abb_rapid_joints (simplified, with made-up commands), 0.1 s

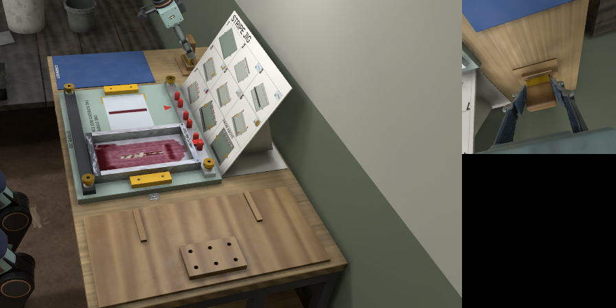R joints -38 63 -15 61 -3 34 36, 712 330 71, 46 0 -89, -1 100 -1, 59. Torso joints 392. Base. Camera 251 -1200 943, 31 71 -63, 94 -31 12
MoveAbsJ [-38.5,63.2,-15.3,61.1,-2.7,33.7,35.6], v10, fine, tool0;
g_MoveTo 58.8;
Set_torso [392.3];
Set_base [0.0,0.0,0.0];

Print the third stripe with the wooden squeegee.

MoveAbsJ [-38.5,63.6,-15.3,61.2,-2.7,33.3,35.6], v20, fine, tool0;
g_MoveTo 49.5;
Set_base [0.0,-0.2,0.0];
